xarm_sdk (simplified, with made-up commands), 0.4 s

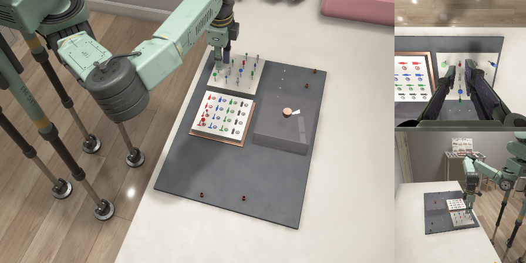R 574 169 855, 0 0 -100, -10 100 0, 18. Base. Camera 856 -524 1628, -27 48 -83, 91 40 -6
arm.set_servo_cartesian([574.5, 169.4, 855.0, -179.9, 0.0, -174.5])
arm.set_gripper_position(127)
base.move(0.0, 0.0, 0.0)

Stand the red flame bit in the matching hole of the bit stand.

arm.set_servo_cartesian([574.3, 168.1, 840.7, -180.1, 0.1, -174.4])
base.move(-0.2, -0.1, 0.0)
